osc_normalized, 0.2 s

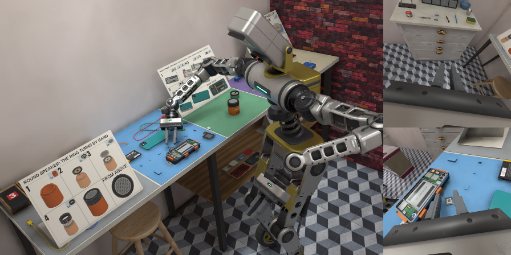R 440 -341 42, 42 71 -56, 86 -51 0, 30. L 450 453 227, 80 7 -59, 9 -100 0, 14. Base. Camera 877 1229 1125, -28 -80 -53, -90 41 -13

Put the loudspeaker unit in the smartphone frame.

[0.009, 0.017, -0.077, 0.000, 0.000, 0.000, 0.46, 0.000, 0.000, 0.000, 0.000, 0.000, 0.000, 0.74, 0.000, 0.000, 0.000]
